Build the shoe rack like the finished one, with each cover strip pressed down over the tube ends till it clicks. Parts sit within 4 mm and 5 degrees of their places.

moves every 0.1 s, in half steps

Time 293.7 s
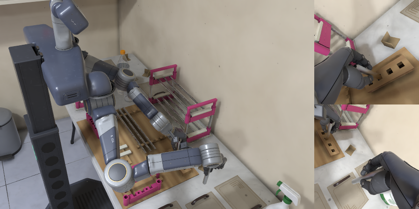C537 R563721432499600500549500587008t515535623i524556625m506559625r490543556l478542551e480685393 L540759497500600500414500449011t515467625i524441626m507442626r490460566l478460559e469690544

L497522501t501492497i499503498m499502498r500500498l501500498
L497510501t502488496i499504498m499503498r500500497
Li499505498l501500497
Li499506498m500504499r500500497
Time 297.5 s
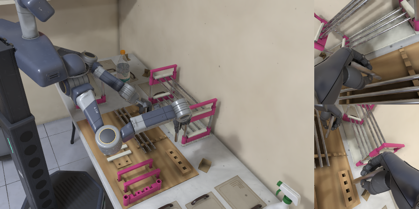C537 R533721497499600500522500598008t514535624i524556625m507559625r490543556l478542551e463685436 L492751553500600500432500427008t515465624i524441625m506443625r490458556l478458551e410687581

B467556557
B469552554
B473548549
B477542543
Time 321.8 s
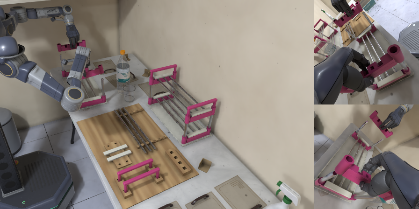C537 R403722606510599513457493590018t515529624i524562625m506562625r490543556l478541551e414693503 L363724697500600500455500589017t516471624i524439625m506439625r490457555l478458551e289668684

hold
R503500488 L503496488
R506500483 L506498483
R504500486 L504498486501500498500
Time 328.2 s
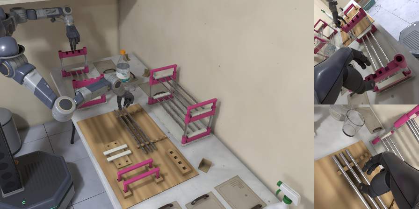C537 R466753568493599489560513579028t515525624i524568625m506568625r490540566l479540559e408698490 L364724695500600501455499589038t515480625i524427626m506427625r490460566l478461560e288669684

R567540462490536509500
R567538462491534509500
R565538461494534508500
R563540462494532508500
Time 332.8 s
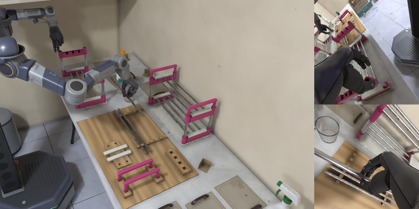C537 R468734577474595485583530547009t515534624i524557626m507558626r490542556l478542551e419683504 L340723681499600500455499589038t515480625i524427626m506427625r490460566l478461560e262669676

R450416554499502502500
R443430560498502504500
R437448568
R431466576498500504500e508480561
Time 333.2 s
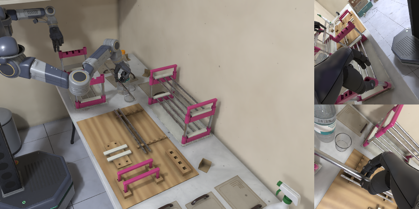C537 R455718591472595485583531546009t515533624i524557626m506558625r490543555l478542551e422676513 L340723681499600501455499589038t515480625i524427626m506427625r490460566l478461560e262669676

R427478579498502504500e506480566
R425486580498502504500e500488572
R426490578498502504500e495492575
R426490578e491490579
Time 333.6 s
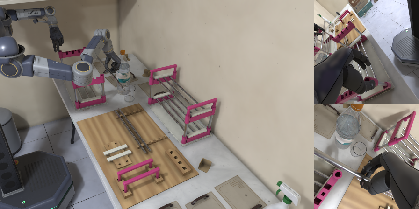C537 R439715609470594484583534545009t515533624i524557626m506558625r490543555l478542551e422673528 L340723682499600500455499589038t515480625i524427626m506427625r490460566l478461560e262669676

R426490578498502504500e486488581
R426496578e480490583
R425500580e474494583
R425502580499502502500e467492584
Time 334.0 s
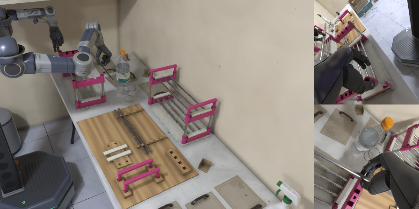C537 R423714627468593483582536544009t515533624i524557626m506558625r490543555l478542551e418671546 L340723682499600500455499589038t515480625i524427626m506427625r490460566l478461560e262669676

R426504578500502504500e461494583
R426510577500502504500e454496583
R428518577e446500581
R430528574499500502500e440504576
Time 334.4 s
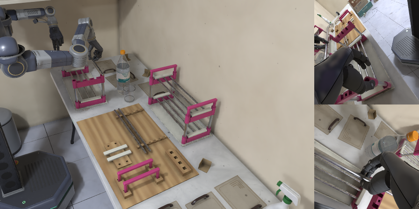C537 R409716642465592482582539542009t515533624i524557626m506558625r490543555l478542551e408670564 L340723682499600500455499589038t515480625i524427626m506427625r490460566l478461560e262669676

R435538567e438502571
R453544547499502502500e448508553
R473538527
R490524509
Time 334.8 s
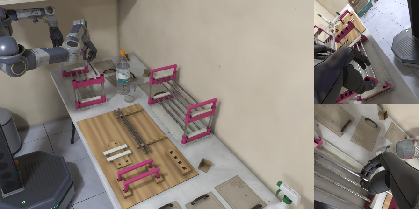C537 R397725656464591481582541541009t515533624i524557626m506558625r490543555l478542551e397671575 L339723682499600500455499589038t515480625i524427626m506427625r490460566l478461560e262669676

hold
hold
hold
hold
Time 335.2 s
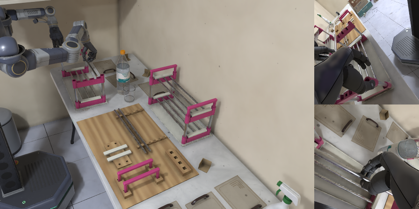C537 R396727656464591482582541541009t515533624i524557626m506558625r490543555l478542551e397672575 L340723681499600501455499589038t515480625i524427626m506427625r490460566l478461560e262669676

hold
R501498494498504499500
R501498487495508498500
Rt502509497i499496498
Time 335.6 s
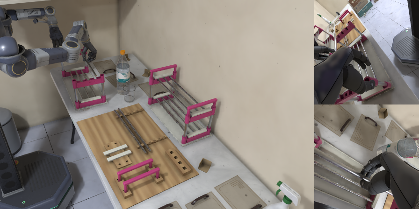C537 R396727656464591481583541539009t515533624i524557626m506558625r490543555l478542551e397672575 L340723682499600500455499589038t515480625i524427626m506427625r490460566l478461560e262669676

R500500496
R499510497498500499500
R499518497496500498500
R497514501
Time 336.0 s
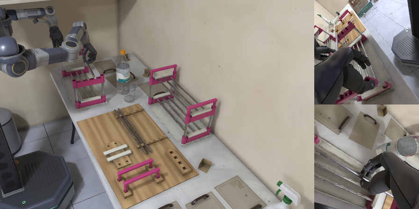C537 R396729655465591479584541536009t515534624i524557625m506558625r490543555l478542551e395672576 L340723682499600500455499589038t515480625i524427626m506427625r490460566l478461560e262669676

R496508505503500499500
R496510500506500501500
R500514496509500504500
hold
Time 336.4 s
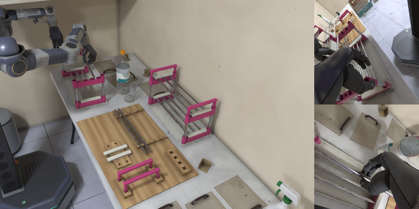C537 R396732656464592482583540538004t516537623i524556625m506556625r490543555l478542551e396674575 L339723682499600500455499589038t515480625i524427626m506427625r490460566l478461560e262669676

Rt500504499i499496499
Rt499501500
hold
R497498497t500502500m500499500
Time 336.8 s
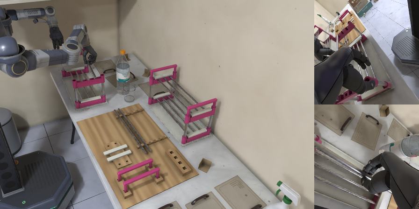C537 R396733656463591483583540538000t516539622i523554624m506554624r490543555l478542551e397675575 L340723682499600500455499589038t515480625i524427626m506427625r490460566l478461560e262669676

hold
hold
R501498494t500503499i500497500m500499500
hold
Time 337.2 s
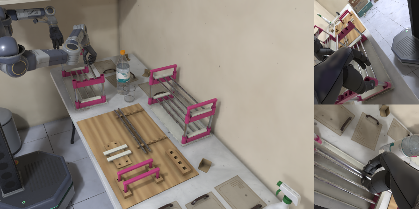C537 R396733656463591483583540538000t516539623i523554625m506554624r490543555l478542551e397675575 L340723682499600500455499589038t515480625i524427626m506427625r490460566l478461560e262669676

Rt500503499
Rt500504499i499496498m500498499
hold
Rt500502500i500498500m500499500
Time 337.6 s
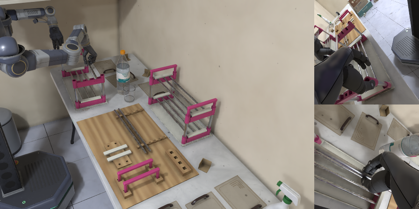C537 R396733656463591483583540538000t516540623i524553625m506553624r490543555l478542551e397675575 L340723682499600500455499589038t515480625i524427626m506427625r490460566l478461560e262669676

R499496497t500499500i500501501m500501501
Rt500498500i500503501m500503501
Rt500496500i500503500m500504500
Rt500495500i500504500m500505500
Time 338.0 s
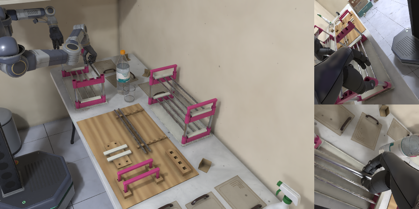C537 R396732656463591483583540538000t515539623i524555626m506554624r490543555l478542551e397675575 L340723682499600500455499589038t515480625i524427626m506427625r490460566l478461560e262669676

Rt500491501i500511500m500510501r500499502l500499501
R499496497t500491501i500512500m500512501r500498506l501497503
Rt500493501i500509500r500499504l500499504
Rt500495501m500504500r500497504l500499503
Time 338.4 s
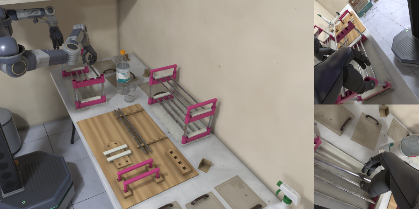C537 R396732656463591483583540538023t515529624i524567626m506567625r490541560l478540553e397675575 L340723682499600500455499589038t515480625i524427626m506427625r490460566l478461560e262669676

R498498495r500499505l500499506
R500492496
R500482496
R499470497r500500502
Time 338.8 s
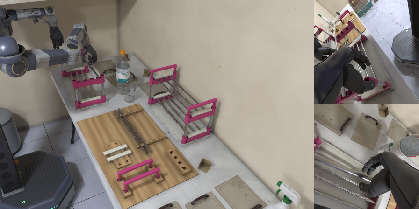C537 R396730656463591483583540538027t515526624i524568626m506568625r490540565l478539559e397674575 L340723682499600500455499589038t515480625i524427626m506427625r490460566l478461560e262669676

R499460497
R500464496
hold
R500496496
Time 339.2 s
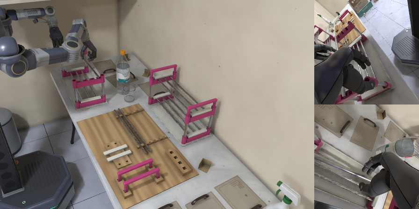C537 R396724656463592483583540538027t515526624i524568626m506568625r490540566l478539559e398671575 L340723682499600500455499589038t515480625i524427626m506427625r490460566l478461560e262669676

hold
hold
Le503514499
R497498497 Le506542496
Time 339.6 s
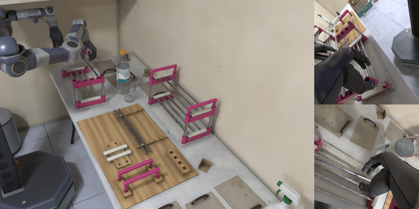C537 R396724656463591483583540538027t515526624i524568626m506568625r490540566l478539559e398671575 L340722682499600501455499589038t515480625i524427626m506427625r490460566l478461560e262670676

Le510560493
Le516572489
Le521570487
Le524566486
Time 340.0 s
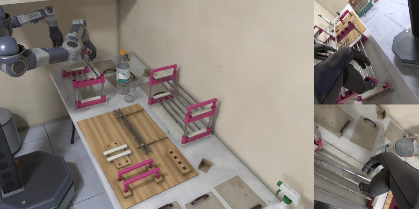C537 R396724656463591483583540538027t515526624i524568626m506568625r490540566l478539559e398671575 L340722682500600500455500589038t515480625i524427626m506427625r490460566l478461560e264684673

Le523552488
hold
hold
hold
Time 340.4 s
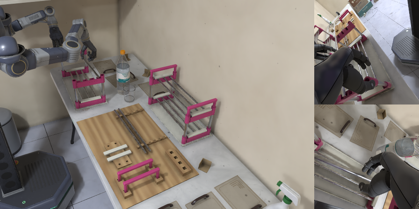C537 R396724656463591483583540538027t515526624i524568626m506568625r490540566l478539559e398671575 L340723682499600500455499589038t515480625i524427626m506427625r490460566l478461560e267691672

R508480482 L499486497502490501500t500499500i500502500e490486502
R519462462 L499476497502480501500t500493499i500504499m500503499r500500499l500499499e479472504
R535462437 L500478496504470502500t500496500i500504500m500503500r500499500l500499500e473480497
R546472416e561496431 L501486494504464502500t500495499i500503499
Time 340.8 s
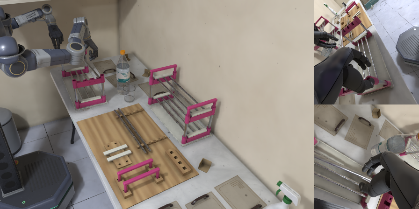C537 R400718649464592483583540538027t515526624i524568626m506568625r490540566l478539559e405670568 L340719682498600502443498582031t515475624i524430625m506430625r490460566l478461559e263687672

R553484405 L500492496505462502500t501489498i499506499m500505499r500500498l501500498
R553492405 L499494497505462504500t500498500i500501500m500501500r500501500l501500500
R553498405 L501496498503462503500t500493499i500504500m500504499r500500499l501500499
R553498405e537512413 L501496498504464502500t499505501i500498501m500499501r500500501l500500501e489516484
